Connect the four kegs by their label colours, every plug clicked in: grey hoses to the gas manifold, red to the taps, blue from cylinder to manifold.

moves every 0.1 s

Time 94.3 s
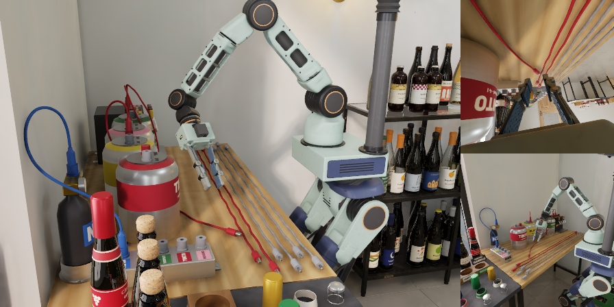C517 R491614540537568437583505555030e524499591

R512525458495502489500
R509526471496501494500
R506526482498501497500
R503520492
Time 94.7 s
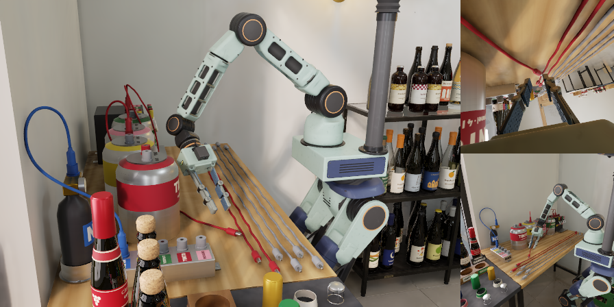C517 R495625529543562434584499554030e515510585

R501513497
R500506500
hold
hold
hold
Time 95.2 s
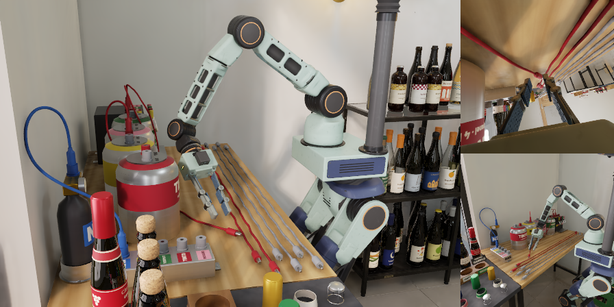C517 R495628528542562434584500554031e513512585

R504502492500496501500
R509504482501492501500
R513506475502490501500
R514507475502490501500
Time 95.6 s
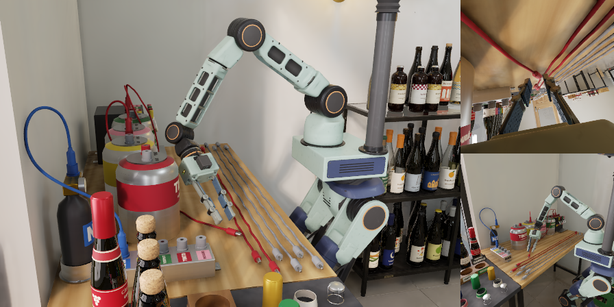C517 R499629522548563439578500562031e514514580

R510510482501493501500
R506513488e499510488
R502512495
R500510498
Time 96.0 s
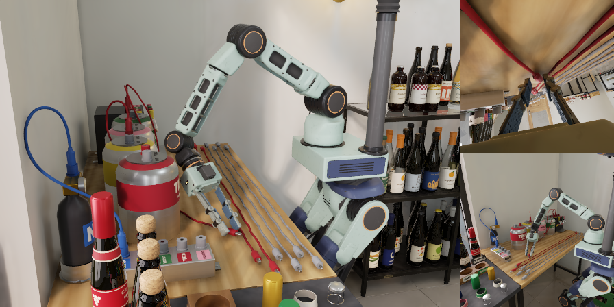C517 R502634516552564443574500567030e513518574

R499505500
R499503500500500501497
R500503500500500501469
R499503500
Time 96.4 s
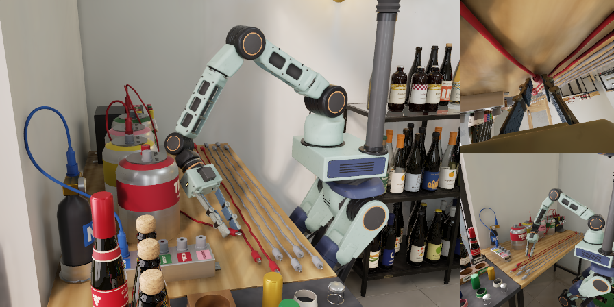C517 R502635516552564443574500567021e513519574

hold
hold
hold
hold
